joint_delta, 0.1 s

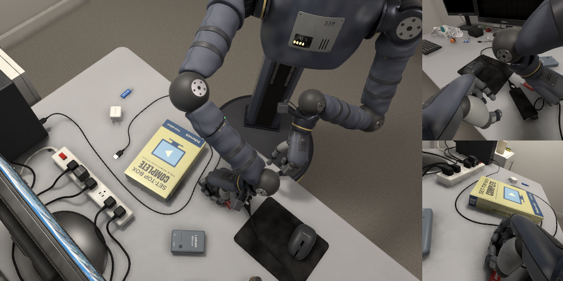R joints 86 16 -123 82 -98 99 18, 512 -214 -3, 24 -22 -94, -54 -84 6, 0, tips 17 34 107, 18 56 109, 6 43 74, -10 40 66, -21 39 60. L joints 18 10 -56 126 -13 -95 88, 420 -43 79, 19 -47 -86, -93 -38 0, 11, tips 15 -28 124, 15 -65 126, 6 -43 74, -10 -40 66, -22 -39 59. Torso joints 620. Base. Camera 880 -230 1028, -48 0 -88, -14 99 7

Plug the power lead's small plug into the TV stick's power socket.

R502501499502498499496501t501506497i502493496m500500497r500500497l500500498 L500500500500500500500501t500500500i500500499m500500499r500500500l500500500 B500500500
